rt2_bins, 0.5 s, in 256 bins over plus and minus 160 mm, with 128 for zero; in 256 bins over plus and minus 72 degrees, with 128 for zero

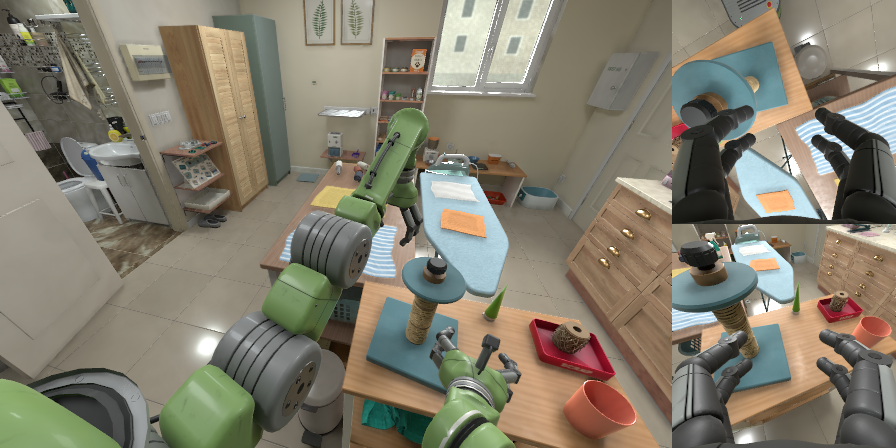R 458 -138 272, 83 -24 -50, -28 -96 0, 80, tips 19 -48 147, 18 48 146, -18 48 146, -18 -48 146. L 670 65 376, 0 0 -100, 36 93 0, 68, tips 18 42 146, 18 -42 147, -18 -42 146, -18 42 147. Camera 118 29 757, 79 27 -56, 33 -95 0

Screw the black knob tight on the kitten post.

0 128 128 128 128 128 128 94 128 128 128 128 128 128 128 128 128 128 128 128 133 154 126 128 128 128 116 128 128 128 128 128 128 128 128 128 128 128 128
